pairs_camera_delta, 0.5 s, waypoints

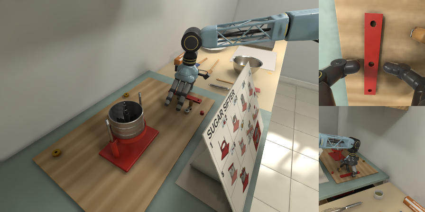R 130 -56 827, -1 77 64, -56 53 -64, 42, tips 0 -34 158, 30 125 157, 0 32 160, -30 125 157. Camera 510, 1 -77 -64

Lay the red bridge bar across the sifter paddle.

position x=+0 y=+8 z=+7 rotation rx=+0.1 ry=-0.1 rz=+0.0 grip=-7 thumb thumb_x=+0 thumb_y=+5 thumb_z=+0 index index_x=+0 index_y=-1 index_z=+0 middle middle_x=+0 middle_y=-3 middle_z=+0 ring ring_x=+0 ring_y=+0 ring_z=+0
